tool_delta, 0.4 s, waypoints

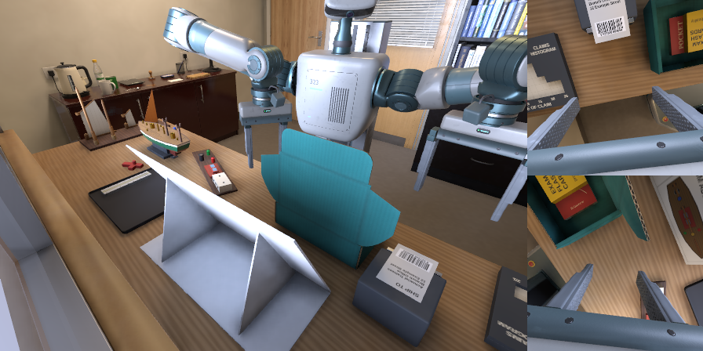R 2 356 662, 1 100 0, -98 0 -20, 77. L 387 327 440, 0 100 0, -69 0 73, 128. Base. Camera 492, -1 52 85, 100 1 0

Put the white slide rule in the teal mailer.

R452622506499499525490 L500500500500500500500 B500500500
